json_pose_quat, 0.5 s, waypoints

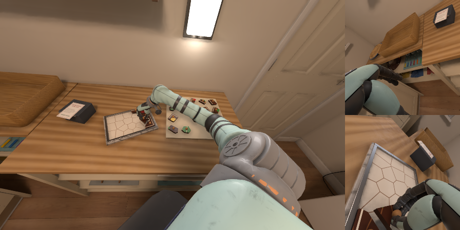R 535 -263 62, 0 0 -100, 72 69 0, 7, tips 12 29 104, 20 49 105, 5 49 105. L 375 417 302, 0 0 -100, -100 0 0, 81, tips 13 10 103, 18 -89 104, 3 -90 105. Base. Head -42 42. Camera 124 -56 578, 46 -50 -73, -67 -74 9
{"right": {"position": [0.535, -0.263, 0.062], "rotation": [0.001, -0.394, -0.919, 0.000], "gripper": 0.007, "thumb": [0.012, 0.029, 0.104], "index": [0.020, 0.049, 0.105], "middle": [0.005, 0.049, 0.105]}, "left": {"position": [0.375, 0.417, 0.302], "rotation": [0.001, 0.707, -0.707, 0.000], "gripper": 0.081, "thumb": [0.013, 0.010, 0.103], "index": [0.018, -0.089, 0.104], "middle": [0.003, -0.090, 0.105]}, "base": [0.000, 0.000, 0.000], "head": [-0.737, 0.727]}

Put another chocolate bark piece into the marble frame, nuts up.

{"right": {"position": [0.535, -0.263, 0.042], "rotation": [0.001, -0.391, -0.920, 0.000], "gripper": 0.000, "thumb": [0.012, 0.038, 0.101], "index": [0.019, 0.045, 0.104], "middle": [0.005, 0.044, 0.103]}, "left": {"rotation": [0.000, 0.707, -0.707, 0.000]}, "head": [-0.736, 0.727]}
